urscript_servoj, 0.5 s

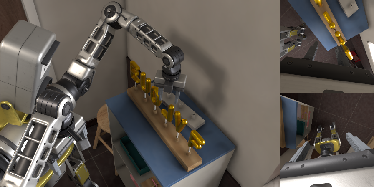R joints 121 23 -64 104 -49 115 -83, 270 -69 452, 0 0 -100, 0 -100 0, 110. L joints -11 130 12 104 129 -80 121, 382 369 317, 0 0 -100, 98 21 0, 52. Torso joints 482. Base. Camera 643 -347 1144, -33 60 -73, 88 47 0
servoj([2.1067, 0.4092, -1.1224, 1.8181, -0.8600, 2.0079, -1.4498]) # right
rq_move(0) # right
servoj([-0.1872, 2.2773, 0.2096, 1.8137, 2.2452, -1.3881, 2.1096]) # left
rq_move(134) # left
set_torso([0.482])
set_base([0.000, 0.000, 0.0000])

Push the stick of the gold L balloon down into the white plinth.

servoj([2.1073, 0.4094, -1.1221, 1.8190, -0.8595, 2.0079, -1.4490]) # right
servoj([-0.2056, 2.2744, -0.0484, 1.8194, 2.2092, -1.1706, 2.7341]) # left
set_base([0.000, 0.000, 0.0001])
